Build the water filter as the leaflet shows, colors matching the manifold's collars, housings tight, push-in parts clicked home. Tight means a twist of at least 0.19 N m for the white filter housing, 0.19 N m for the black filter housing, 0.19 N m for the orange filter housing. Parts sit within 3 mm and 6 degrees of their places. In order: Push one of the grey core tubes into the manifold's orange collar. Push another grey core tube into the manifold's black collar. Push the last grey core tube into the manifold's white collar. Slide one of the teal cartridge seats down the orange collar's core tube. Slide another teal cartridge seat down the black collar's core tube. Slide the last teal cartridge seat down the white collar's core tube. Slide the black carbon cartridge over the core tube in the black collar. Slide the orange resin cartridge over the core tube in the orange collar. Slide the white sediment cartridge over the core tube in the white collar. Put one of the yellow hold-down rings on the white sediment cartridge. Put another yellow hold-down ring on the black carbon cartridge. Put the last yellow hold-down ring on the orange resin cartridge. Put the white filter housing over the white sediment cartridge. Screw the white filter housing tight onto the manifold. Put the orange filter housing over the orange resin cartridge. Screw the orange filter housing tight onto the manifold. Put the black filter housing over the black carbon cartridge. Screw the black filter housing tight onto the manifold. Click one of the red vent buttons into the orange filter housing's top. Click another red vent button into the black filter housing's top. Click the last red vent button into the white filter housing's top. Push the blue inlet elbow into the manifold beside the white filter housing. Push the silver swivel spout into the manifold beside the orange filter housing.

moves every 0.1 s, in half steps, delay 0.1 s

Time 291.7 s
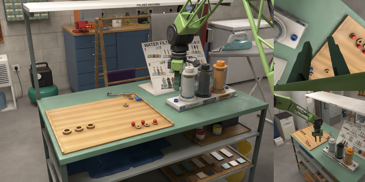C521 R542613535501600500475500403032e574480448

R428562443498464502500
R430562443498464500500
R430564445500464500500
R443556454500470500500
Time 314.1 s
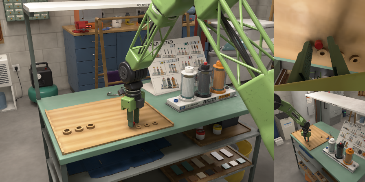C521 R495643510500600500556500583032e540492448

R500500500
hold
hold
hold
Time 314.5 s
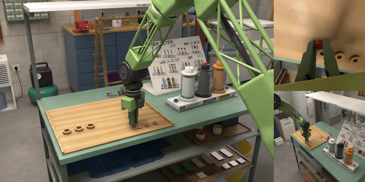C521 R495643510500600500556500583015e540492448

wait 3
R500490500
R504480504500502500500
R524464522500508500500
R549456543500516500500
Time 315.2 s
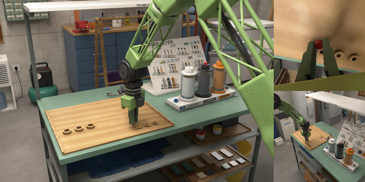C521 R495640510500600500556500583015e541491448

R564448554500522500500
R566444557500522500500
R567442559500522500500
R569444561500524500500
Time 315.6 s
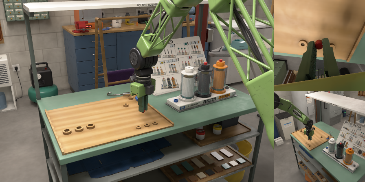C521 R509628522500600500569500573015e554486449

R569442561500524500500
R569442561500522498500
R569444559500522498500
R569444561500524500500
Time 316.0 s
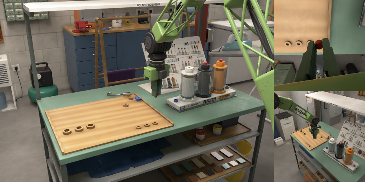C521 R522617533500600500579500561015e562484450

R569442561500524500500
R569444561500522500500
R567444559502522498500
R569442559502524498500
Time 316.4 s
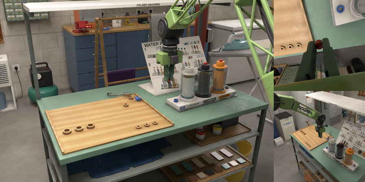C521 R539603548500600499589501545015e574483454

R567442559500524500500
R571448561500522500500
R571464563500522500500
R569484561500522500500
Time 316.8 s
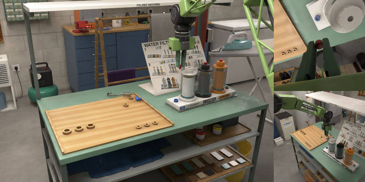C521 R552593559500600500595500531015e580484457

R551512547500516500500
R529526525502508498500
R511522509
hold
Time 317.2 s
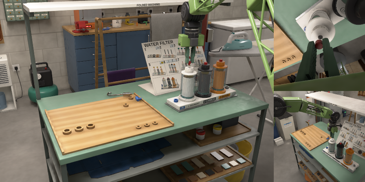C521 R563594569500600500598500519015e585489464

hold
hold
R500502500
R500506500
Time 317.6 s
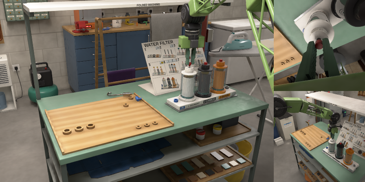C521 R563594569501600500598499519015e585489464

R498510498498502502500
R498512498
R500512500
R500510500
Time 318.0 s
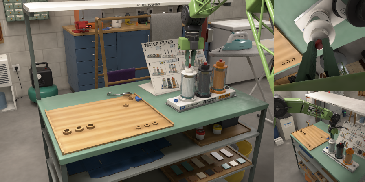C521 R563597569500600499598501519015e585489465

R500510500
R500512500
R500514500
R500500500
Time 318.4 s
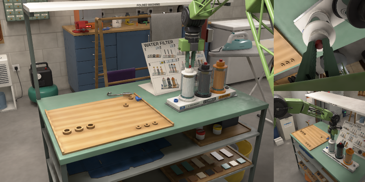C521 R563598569500600500598500519015e585490465

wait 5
R500498500
R500496500
R500494500
hold
hold
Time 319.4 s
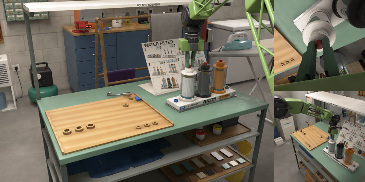C521 R563598569500600499598500519015e585490465

R500498500500500500510
R500500500500500500513
hold
R500498500
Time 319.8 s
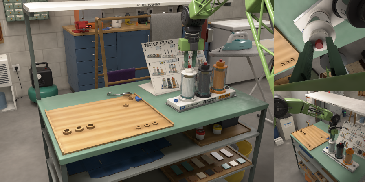C521 R563598569500600499598500519028e585490465

R500478500
R494458501502498500509
R468444503508498499500
R438444507514498497500
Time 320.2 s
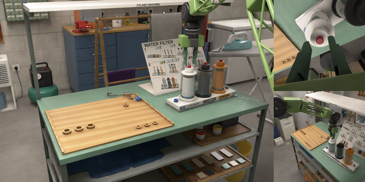C521 R560590569500600502598500519037e584488462

R412472509518498496500
R403510512522496498500
R405546514524494497500
R413562511522496498500
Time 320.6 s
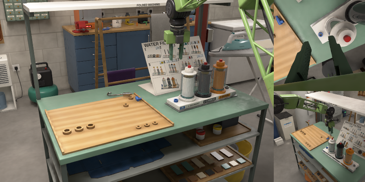C521 R543589572502599514598495521037e576487459

R419576511520496498500
R423582510520494498500
R425582510520494498500
R427582510520496500500
